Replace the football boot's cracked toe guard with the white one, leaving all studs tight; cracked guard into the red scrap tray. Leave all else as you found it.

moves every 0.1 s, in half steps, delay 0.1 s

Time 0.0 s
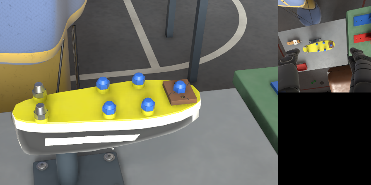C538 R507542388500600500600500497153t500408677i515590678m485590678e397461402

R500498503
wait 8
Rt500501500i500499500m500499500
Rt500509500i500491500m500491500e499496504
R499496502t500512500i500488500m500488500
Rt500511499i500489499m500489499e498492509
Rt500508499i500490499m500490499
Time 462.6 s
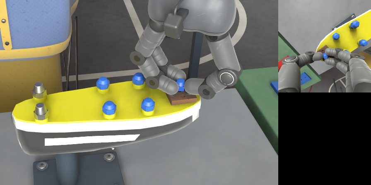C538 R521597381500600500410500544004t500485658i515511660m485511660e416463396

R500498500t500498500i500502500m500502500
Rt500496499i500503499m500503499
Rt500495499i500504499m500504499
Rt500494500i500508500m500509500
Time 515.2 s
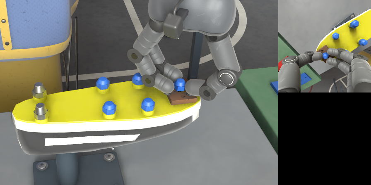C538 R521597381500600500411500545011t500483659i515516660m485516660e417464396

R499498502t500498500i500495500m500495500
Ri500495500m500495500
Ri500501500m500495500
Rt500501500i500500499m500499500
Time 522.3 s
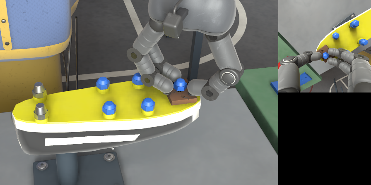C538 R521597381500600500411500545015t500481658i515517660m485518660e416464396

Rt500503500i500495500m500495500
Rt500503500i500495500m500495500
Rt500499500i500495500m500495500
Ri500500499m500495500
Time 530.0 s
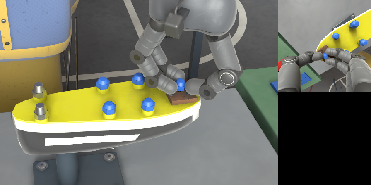C538 R521597381500600500410500544007t500483659i515512660m485512661e417464396

Rt500503499i500499499m500499498
R502498501500498500500t500505497i500497498m500497497
Rt500505497
Rt500502499i500500499m500499499
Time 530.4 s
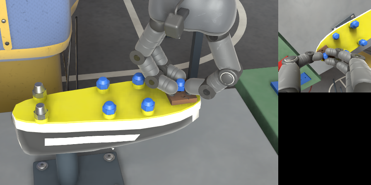C538 R521597381500600500410500544004t500485657i515511659m485511660e417464396

Rt500497500i500505500m500505499
Rt500494501i500509501m500509500
Rt500493501i500509501m500509500
Rt500496501
Ri500502500m500502500
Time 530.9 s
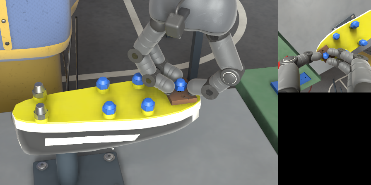C538 R521597381500600500410500544016t500480658i515518660m485518660e417464396

hold
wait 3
R499498502500502500500t500505500i500496500m500496500
Rt500506500i500495500m500495500
Ri500495500
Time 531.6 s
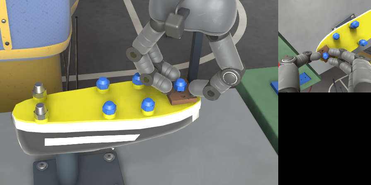C538 R521597381500600500410500544019t500479659i515520660m485520660e417464396

Rt500504500i500495500m500495500
Rt500503500i500495500m500495500
Rt500498500i500495500m500495500
Ri500495500m500495500
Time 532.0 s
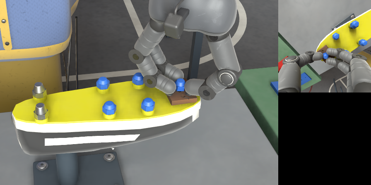C538 R521597380500600500410500544007t500484659i515514660m485514660e417464396

Ri500498500m500495500
Ri500500499m500495500
Rt500502499i500498499m500499499
R502500501500498500500t500504498i500497498m500498498
Rt500505497i500496498m500498497
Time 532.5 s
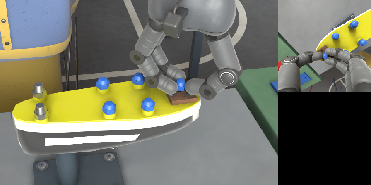C538 R520597381500600500410500544006t500483659i515511660m485511661e417464396

Rt500502499i500500499m500500499
Rt500497500i500506500m500506500
Rt500494501i500510500m500509500
Rt500494501i500510501m500509500
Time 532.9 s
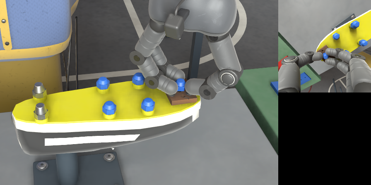C538 R521597381500600500410500544008t500483658i515513660m485514660e417464396

hold
Ri500502500m500502500
hold
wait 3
R500496503498502499500t500505500i500496500m500496500
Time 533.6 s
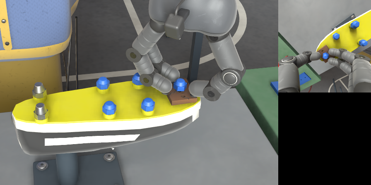C538 R521597381500600500410500544021t500478659i515521660m485521660e417464396

Rt500506500i500495500m500495500
R498498503500502500500i500495500m500495500e502500504
Rt500504500i500495500m500495500e503500502
Rt500503500i500495500m500495500
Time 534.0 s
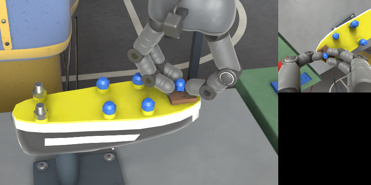C538 R520597381500600500411500545011t500483659i515516660m485516660e417463397

Rt500498500i500495500m500495500
Ri500495500m500495500
Ri500501500m500495500
Rt500501500i500499500m500498500
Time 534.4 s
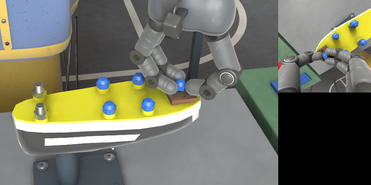C538 R520597381500600500411500545007t500482659i515511660m485511660e417463397

R502498501500498500500t500503499i500499499m500499499
Rt500505498i500497498m500498498
R502498501500498500500t500502499i500498499m500499499
Rt500499500i500499500m500499500
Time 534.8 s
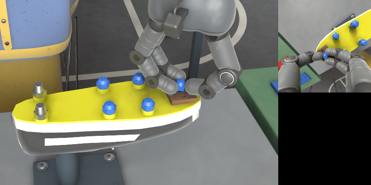C538 R520597381500600500410500544005t500484658i515511660m485511660e417463397

Rt500497501i500501501m500500501
Rt500496500i500503500m500502500
Rt500496500i500504500m500503500
Rt500495500i500505500m500505500
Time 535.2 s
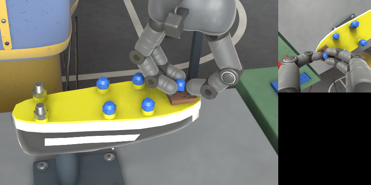C538 R521597381500600500410500544011t500480659i515513660m485512661e417463397

Ri500508500m500510500
Rt500499500i500506500m500509499
Rm500505500
Rm500501500
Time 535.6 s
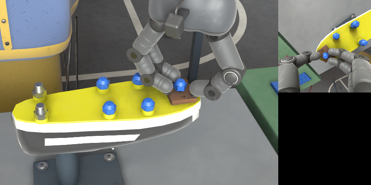C538 R521597381500600500410500544021t500477659i515521660m485521660e417463397

Rm500499500
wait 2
R499498502500502500500t500505500i500495500m500496500
Rm500495500
Rt500505500i500495500m500495500
Rt500504500i500495500m500495500
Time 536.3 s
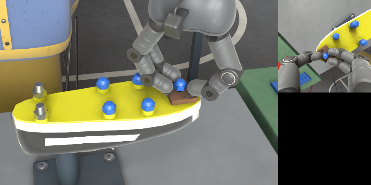C538 R521597381500600500410500544015t500481659i515518660m485518660e417463397

Rt500503500i500495500m500495500
Rt500503500i500495500m500495500
Rt500498500i500494500m500495500
Ri500499499m500494499
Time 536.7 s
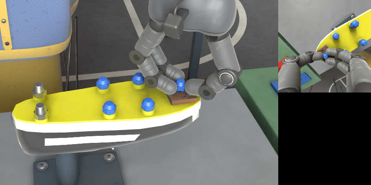C538 R521597381500600500410500544005t500484659i515511661m485512661e417463397

Rt500501499i500499499m500499499
Rt500505498i500499498m500499498
R502498501500498500500t500506497i500496498m500497497
Rt500503498i500497498m500497498
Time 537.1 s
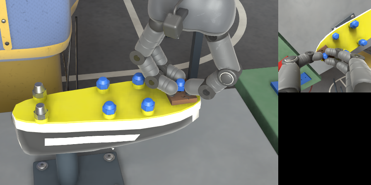C538 R520597381500600500410500544005t500484659i515511660m485512660e417463397

Rt500499500i500499500m500499500
Rt500497501i500501501m500501501
Rt500496500i500503500m500502500
Rt500496500i500504500m500504500
Rt500495500i500505500m500505500
Ri500509500m500509500
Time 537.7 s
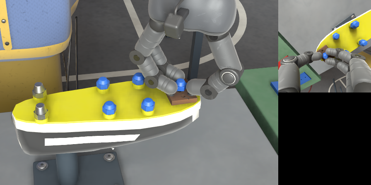C538 R521597381500600500410500544010t500481659i515513660m485513660e417463397

Rt500498500i500507500m500507500
Ri500504500m500504500
hold
Rm500499500
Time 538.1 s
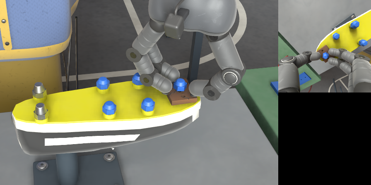C538 R521597381500600500410500544021t500477659i515521660m485521661e417463397

Rt500501500
hold
R499498502500502500500t500505500i500495500m500495500
Rt500505500m500494500
Ri500495500
Rt500503500i500495500m500494500
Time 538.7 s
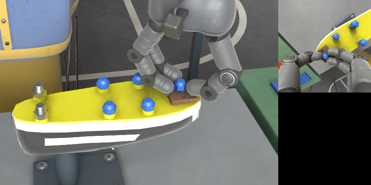C538 R520597381500600500410500544012t500482659i515517660m485516661e417463396

Rt500503500i500495500m500494500
Rt500503500i500495500m500494500
Rt500499500i500495500m500494499
Rt500500499i500498500m500498499
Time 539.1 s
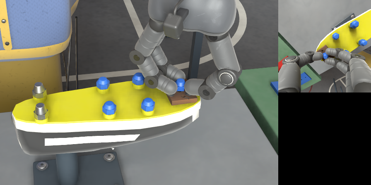C538 R520597381500600500410500544005t500484659i515511661m485511661e417463397

Rt500502499i500499499m500498498
Rt500505498i500498498m500497498
R500498503500498500500t500506497m500495497
Rt500504498m500496498
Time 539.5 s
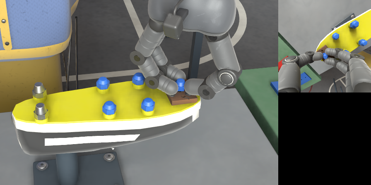C538 R520597381500600500410500544004t500485658i515510660m485511661e417463397

Rt500501499i500499499m500499499
Rt500498500i500501500m500501500
Rt500497500i500503500m500503500
Rt500496500i500504500m500504500
Rt500495500i500505500m500505500
Rt500495500i500509500m500508500
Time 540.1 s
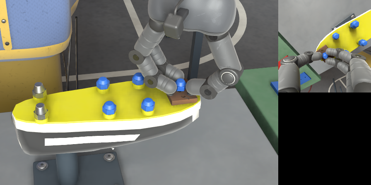C538 R520597381500600500410500544012t500480659i515514660m485515661e416463397

Rt500498500i500507500
Ri500504500
Rm500501499
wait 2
R500498500
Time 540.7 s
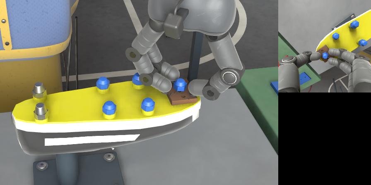C538 R520597381500600500410500544020t500478659i515520660m485520660e416463397

R500498500498502499500t500504500i500497500m500497500
Rt500505500i500495500m500495500
R500498503500502500500t500505500i500495500
Rt500504500i500495500m500495500
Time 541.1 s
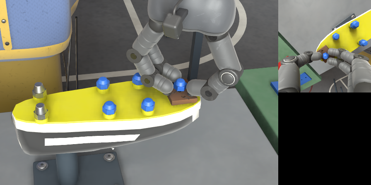C538 R521597380500600500411500545012t500482658i515517660m485516660e416463396

Rt500503500i500495500m500495500
Rt500503500i500495500m500495500
Rt500498500i500495500m500495500
Rt500498500i500499500m500495500
Ri500501500m500494500
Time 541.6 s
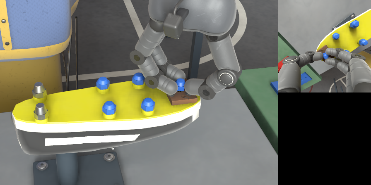C538 R520597381500600500411500545006t500483659i515511661m485512661e416463396

R502498501499498502500t500502499i500498499m500499499
Rt500504498i500497498m500498498
R502498501500498500500t500505498i500496498m500498497
Rt500502499i500499499m500499498
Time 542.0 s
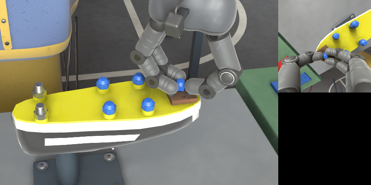C538 R521597381500600500410500544004t500484658i515511660m485511661e417463397

Rt500497500i500505500m500505499
R499498502t500494501i500509500m500508500
Rt500493501i500509500m500509500
Rt500496500
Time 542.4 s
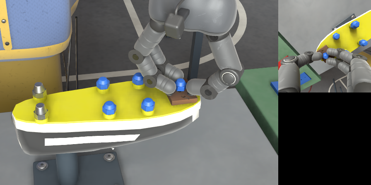C538 R521597381500600500410500544013t500481659i515517660m485517660e417463397

Rt500498500m500503500
hold
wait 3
R500498503500502500500t500506500i500496500m500496500
Ri500495500m500495500
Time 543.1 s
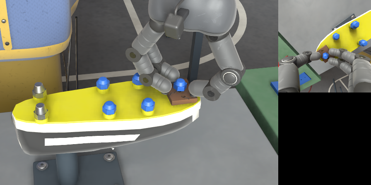C538 R521597381500600500410500544021t500478659i515521660m485521660e417463397

Rt500505500i500495500m500495500
Rt500504500i500495500m500495500
Ri500495500m500495500
Rt500498500i500495500m500495500
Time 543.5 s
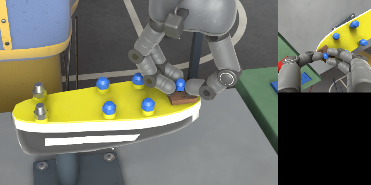C538 R521597381500600500410500544008t500484659i515515660m485515660e417463397

Ri500495500m500495500
Ri500499500m500495500
Ri500501500m500494500
Rt500503499i500498499m500499499
R502498501500498500500t500505498i500497498m500498497
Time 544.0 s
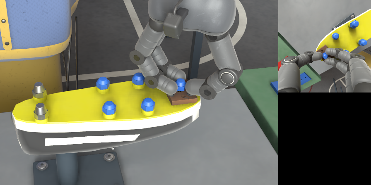C538 R520597381500600500410500544007t500482659i515512661m485510661e417463397

Ri500496498m500498497
Rt500501499i500500499m500500499
Rt500497500i500505500m500506500
Rt500494500i500509500m500509500
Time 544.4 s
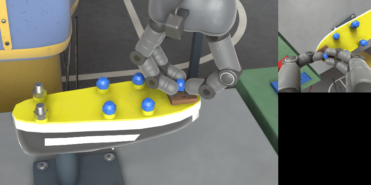C538 R521597381500600500410500544006t500484658i515512660m485512660e417463397

Rt500494501i500509500m500509500
hold
Ri500502500m500502500
hold
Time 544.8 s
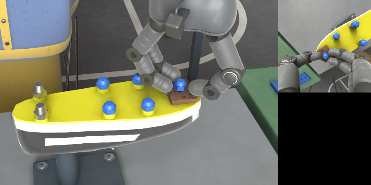C538 R521597381500600500410500544021t500478659i515521660m485521660e417463397

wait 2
R499498502500502500500
R499498502500504500500t500506500i500496500m500496500
R499498502500504500500i500495500m500495500
Rt500506499i500495500m500495500
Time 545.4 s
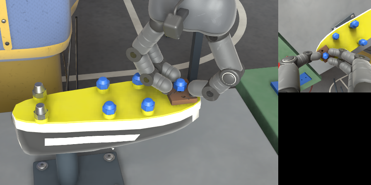C538 R521597381500600500411500545014t500482659i515518660m485518660e417464396

Rt500504499i500495500m500495500
Rt500503500i500495500m500495500
Rt500498500i500495500m500495500
Ri500495500m500495500
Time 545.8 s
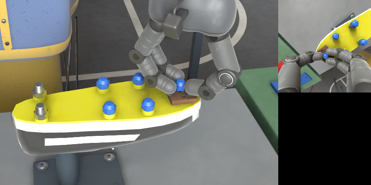C538 R521597381500600500411500546006t500484659i515512660m485513661e417464396

Ri500495500m500494499
Rt500501499i500500499m500499499
R502498501498498499500t500504498i500499498m500498498
R502498501498496499500t500505498i500498498m500497498
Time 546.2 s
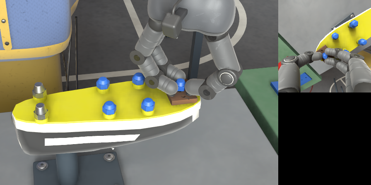C538 R520597381500600500411500545006t500483658i515510660m485511661e416464396

R500498503500496500500
Rt500499500i500499500m500499500
Rt500497500i500501500m500501500
Rt500496500i500503500m500503500
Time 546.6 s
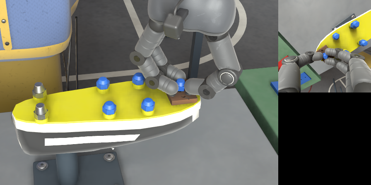C538 R520597381500600500410500544006t500483658i515511660m485512660e416463396

Rt500496500i500504500m500504500
Rt500495500i500505500m500505500
Ri500509500m500508500
Rt500499501i500507501m500506500
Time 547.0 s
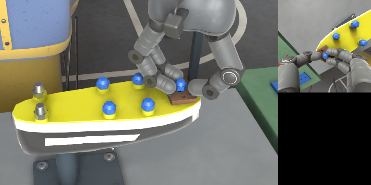C538 R521597381500600500410500544017t500478658i515516660m485517660e416463396

hold
Rt500501500i500501500
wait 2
R500498500500502500500
R500498500500506500500t500504500i500496500m500495499
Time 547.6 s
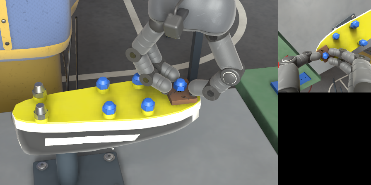C538 R521597381500600500410500544020t500478658i515520660m485521660e416463396

Rt500505500i500495500
Ri500495500m500495500
Rt500503500i500495500m500495500
Rt500503500i500495500m500495500
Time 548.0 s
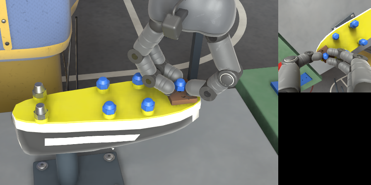C538 R521597380500600500411500546011t500483658i515516660m485516660e416464396

Rt500503500i500495500m500495500
Rt500499500i500495500m500495500
Ri500495500m500494500
Rt500500499i500499500m500497499
R502498501499498502500t500503499i500499499m500499498
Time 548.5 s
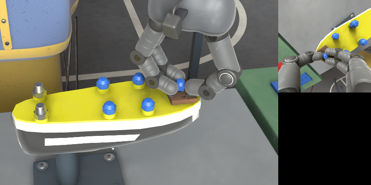C538 R520597381500600500411500546005t500483659i515510661m485512661e416464396

R502498501499496502500t500505498i500499498m500498497
R502498501500496500500t500504498i500498498m500497498
Rt500500499i500499500m500498500
R499498502500498500500t500497501i500500501m500500501
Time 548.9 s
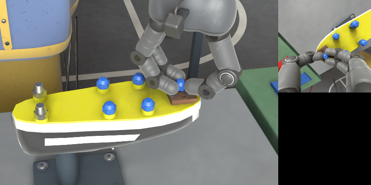C538 R521597381500600500410500544004t500485658i515510660m485512660e417463397

Rt500496501i500502501m500502501
Rt500495500i500503500m500503500
Rt500495500i500505500m500505500
Rt500496500i500511499m500510499
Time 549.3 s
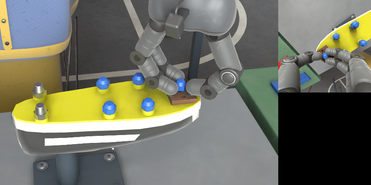C538 R521597381500600500410500543011t500480658i515513661m485514661e417463397

Rt500499500i500508499m500509499
hold
Ri500501500m500501500
Rm500498500
